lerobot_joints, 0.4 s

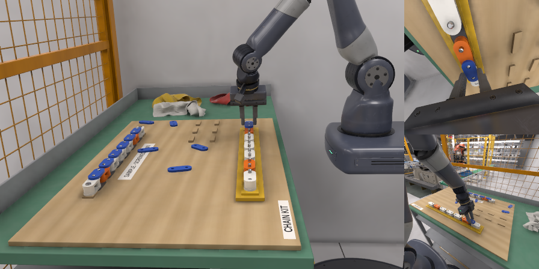R joints -6 30 108 -27 48 -65, 415 -42 73, 0 -35 -94, 100 1 -1, 27. Torso joints 505. Base. Camera 398 1256 422, 13 -95 -29, -99 -12 -5
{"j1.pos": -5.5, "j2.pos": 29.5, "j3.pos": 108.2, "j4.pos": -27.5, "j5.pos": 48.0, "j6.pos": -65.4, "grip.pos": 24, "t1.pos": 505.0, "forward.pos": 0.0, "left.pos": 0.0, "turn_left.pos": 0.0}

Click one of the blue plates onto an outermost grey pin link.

{"j1.pos": -5.5, "j2.pos": 30.7, "j3.pos": 108.3, "j4.pos": -28.2, "j5.pos": 46.8, "j6.pos": -64.4, "grip.pos": 0, "t1.pos": 504.7, "forward.pos": 0.0, "left.pos": -0.1, "turn_left.pos": 0.0}
